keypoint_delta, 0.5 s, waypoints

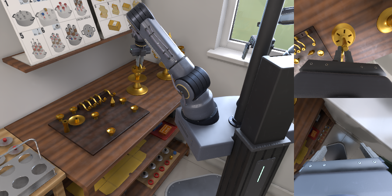R 592 495 1199, -2 97 26, 100 0 8, 110. L -28 600 1299, -6 99 13, 91 0 41, 11. Base. Camera 799, 2 54 84, 100 -3 0

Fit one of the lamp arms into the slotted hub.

R501499501499501497499502499 L499512501491500495511500504 B500500500
